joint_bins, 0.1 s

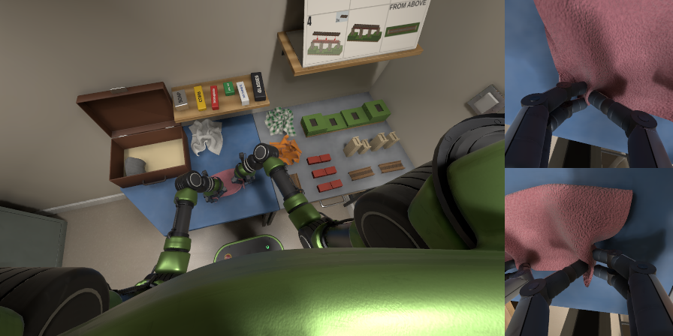R joints -11 -3 89 48 -82 92, 424 -50 48, -1 14 -99, 7 -99 -14, 3, tips 0 -8 141, 12 12 146, -12 11 145. L joints -14 -8 91 37 -72 109, 392 80 18, -7 2 -100, 21 -98 -4, 0, tips 0 8 141, 12 -9 143, -12 -8 144. Torso joints 756. Base. Camera 90 -14 939, 40 -10 -91, -24 -97 0

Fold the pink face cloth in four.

128 128 128 128 128 128 0 128 128 128 128 128 128 128 128 128 128 128 128 128 128 128 0 128 127 127 128 128 128 128 129 128 128 128 128 128
